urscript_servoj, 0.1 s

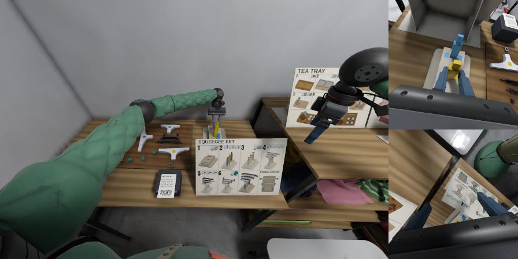R joints 106 79 -92 135 -78 97 2, 522 -376 383, 0 1 -100, -82 58 0, 110. L joints 76 10 -88 60 116 -108 -121, 803 -74 132, -70 -6 -71, -9 100 0, 25. Torso joints 695. Base. Camera 147 3 700, 73 8 -68, 11 -99 0
servoj([1.8546, 1.3703, -1.6060, 2.3493, -1.3660, 1.6964, 0.0338]) # right
rq_move(0) # right
servoj([1.3334, 0.1742, -1.5380, 1.0426, 2.0167, -1.8786, -2.1156]) # left
rq_move(198) # left
set_torso([0.695])
set_base([0.000, 0.000, 0.0000])

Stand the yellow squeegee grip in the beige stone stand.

servoj([1.3269, 0.1738, -1.5385, 1.0396, 2.0128, -1.8773, -2.1201]) # left
rq_move(254) # left
set_base([0.000, 0.000, -0.0002])
